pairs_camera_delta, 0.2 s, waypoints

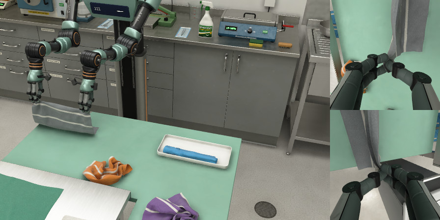R -614 -49 1664, -8 97 25, -29 22 -93, 0, tips 0 -6 145, 12 0 145, -12 3 147. L -360 -1 1594, -15 95 27, 30 -21 93, 0, tips 0 9 144, 12 -2 145, -12 -2 144. Base. Camera 1884, 1 -84 -55

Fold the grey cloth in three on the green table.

R: position x=+0 y=-1 z=+0 rotation rx=+0.3 ry=+0.0 rz=-0.1 thumb thumb_x=+0 thumb_y=+25 thumb_z=-16 index index_x=+0 index_y=-16 index_z=-10 middle middle_x=+0 middle_y=-21 middle_z=-12 | L: position x=+0 y=-1 z=+0 rotation rx=+0.6 ry=+0.1 rz=-0.2 grip=+1 thumb thumb_x=+0 thumb_y=-21 thumb_z=-12 index index_x=+0 index_y=+18 index_z=-9 middle middle_x=+0 middle_y=+14 middle_z=-7 | base forward=+0 left=+0 turn_left=+0.0
